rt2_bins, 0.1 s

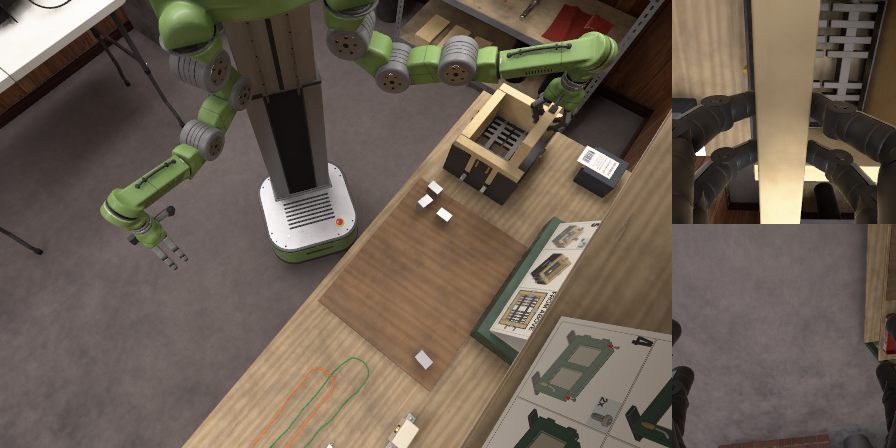R 375 -462 156, 0 0 -100, 89 46 0, 126, tips 18 -74 147, 18 74 147, -18 74 147, -18 -74 147. L 372 703 294, -1 -1 -100, -82 -57 1, 25, tips 19 19 146, 18 -21 146, -18 -21 146, -18 19 146. Base. Camera 943 -63 1305, -39 8 -92, 27 96 -3

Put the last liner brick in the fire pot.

0 128 128 128 128 128 128 0 128 128 128 128 128 128 128 128 128 128 128 128 131 133 126 128 128 128 234 128 128 128 128 128 128 128 128 128 128 128 128 128 128 128
